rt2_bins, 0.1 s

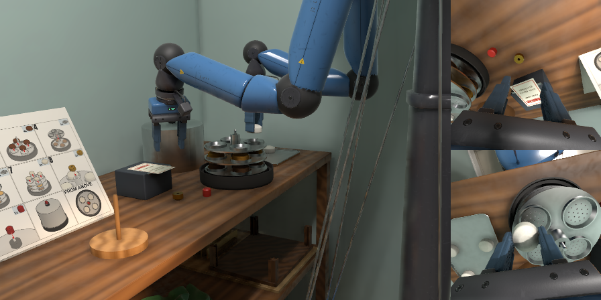R 363 -209 158, 4 0 -100, 26 97 1, 43. L 518 95 164, 17 -22 -96, 81 59 0, 52. Base. Camera 55 1144 398, 28 -94 -22, -96 -28 -4

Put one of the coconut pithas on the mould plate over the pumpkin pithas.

0 127 133 128 128 128 128 143 128 128 128 128 128 128 113 128 128 128
